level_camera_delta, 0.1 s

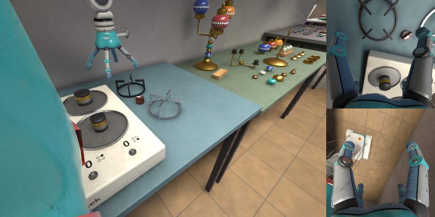R 407 -7 -234, 1 100 1, 15 1 -99, 126, tips 0 -73 123, 72 0 123, 0 72 123, -72 0 123. L -188 207 518, 0 100 -1, 99 0 13, 126, tips 0 85 116, 82 0 117, 0 -88 114, -88 0 114. Base. Head 52 38. Camera 340, 0 61 79, 100 0 0

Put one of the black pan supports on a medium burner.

R500500500 L522517537501503500500t500495503i492500504m500509505r509500505 B500500500 E499500
